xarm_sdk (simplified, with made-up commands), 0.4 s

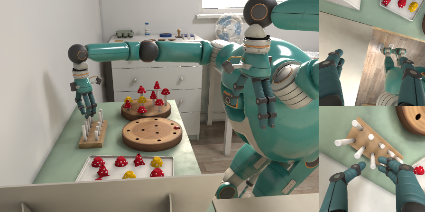R 698 -170 105, -1 0 -100, -50 87 1, 28, tips 0 -23 146, 12 22 147, -12 22 147. L 296 325 263, 0 0 -100, 0 -100 0, 126, tips 0 75 145, 12 -74 147, -12 -74 147. Base. Camera 677 874 528, -24 -90 -37, -96 27 -1
right.set_servo_cartesian([697.5, -170.4, 105.3, 179.6, -0.4, -150.3])
right.set_gripper_position(189)
right.move_thumb(0.0, -23.2, 145.5)
right.move_index(11.5, 21.9, 146.6)
right.move_middle(-11.5, 21.9, 146.6)
left.set_servo_cartesian([295.6, 325.3, 262.6, -180.0, -0.1, 0.0])
left.set_gripper_position(850)
left.move_thumb(0.0, 75.1, 145.5)
left.move_index(11.5, -74.1, 146.5)
left.move_middle(-11.5, -74.1, 146.5)
base.move(0.0, 0.0, 0.0)

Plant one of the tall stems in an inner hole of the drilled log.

right.set_servo_cartesian([697.4, -170.2, 105.4, 179.6, -0.4, -150.3])
right.set_gripper_position(104)
right.move_thumb(0.0, -16.1, 145.5)
right.move_index(11.5, 15.0, 146.6)
right.move_middle(-11.5, 15.0, 146.6)
base.move(-0.1, 0.1, 0.0)
